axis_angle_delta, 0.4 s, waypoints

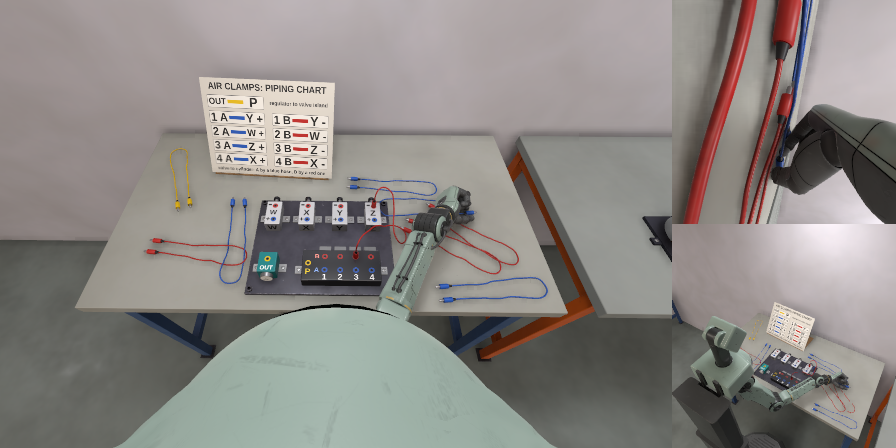R 666 -414 13, 9 -86 -50, 100 9 3, 10, tips 19 36 149, 21 76 150, 8 52 90, -13 48 79. Base. Head 0 56. Camera 101 1 782, 56 0 -83, 0 -100 0

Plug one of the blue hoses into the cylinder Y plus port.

position: 0.0 -0.1 -0.3; rotation: 0.66 0.75 0.01 0.2; gripper: 0.4; thumb: 0.1 0.4 0.0; index: 0.1 -0.5 0.0; middle: 0.0 0.0 0.0; ring: 0.0 0.0 0.0
base: 0.0 0.0 0.0
